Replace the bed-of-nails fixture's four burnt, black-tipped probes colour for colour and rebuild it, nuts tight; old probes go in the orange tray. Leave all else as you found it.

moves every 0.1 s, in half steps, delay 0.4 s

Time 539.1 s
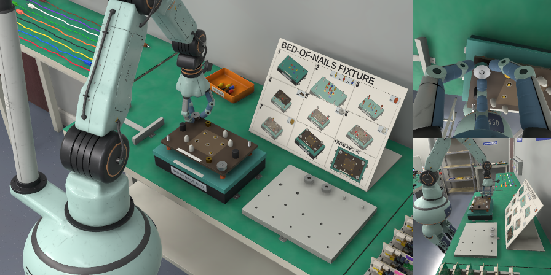C539 R474791631500600500568500427028t500477646i519510647m480511647e451662579

R500500500500380500500t500499500
R500500500500378500500
R500500500500378500500
R500500500500380500500
R500500500500380500500
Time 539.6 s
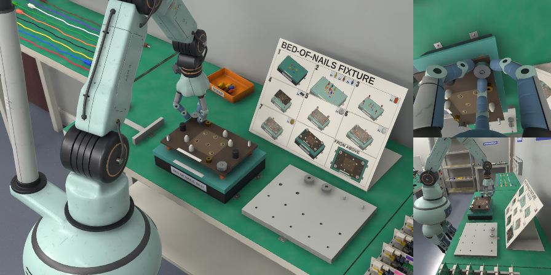C539 R474791631500600500596500529031t500477647i521512647m479512647e451662579

R500500500500378500500
R500500500498378499500
R500500500498380499500
R500500500500380500500
R500500500500380500500
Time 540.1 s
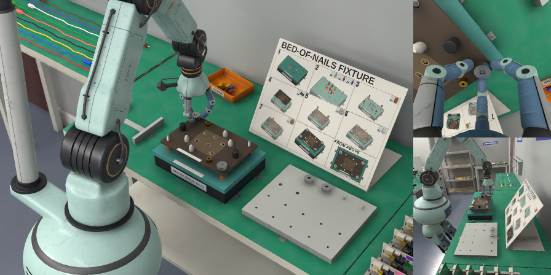C539 R474791631500600500515500599032t500476647i521512647m479512647e451662579

R500500500500382500500
R500500500500380500500
R500500500500380500500
R500500500498380499500
R500500500498380499500
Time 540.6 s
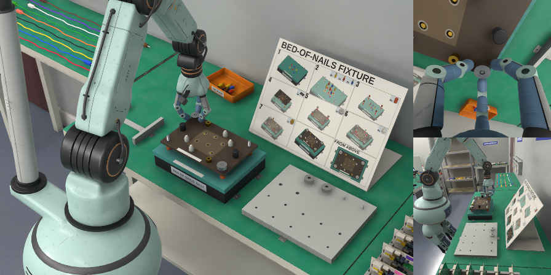C539 R474791631500600500417500556032t500476647i521512647m479512647e451662579

R500500500500380500500
R500500500500388500500
R500500500500430500500
hold
hold
